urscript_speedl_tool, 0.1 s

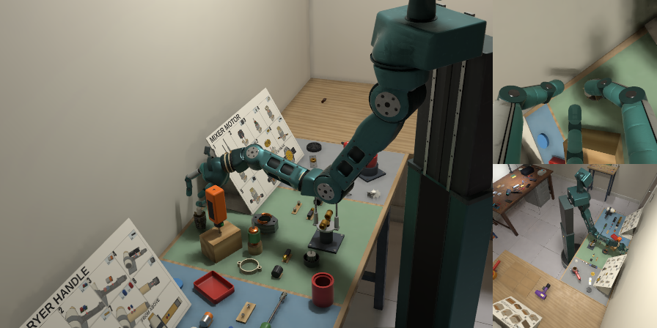R -234 1010 1491, -60 80 7, 80 60 -5, 32, tips 0 -25 152, 20 11 152, -22 12 152. Base. Camera 1134, -4 52 85, 100 8 0

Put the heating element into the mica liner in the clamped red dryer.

speedl(in_tool([-0.005, 0.008, 0.022, 0.00, 0.00, 0.00]), a=5)
rq_move(212)
set_thumb([0.000, 0.054, -0.013])
set_index([-0.057, -0.040, -0.024])
set_middle([0.058, -0.031, -0.022])
set_base([0.000, 0.000, 0.00])
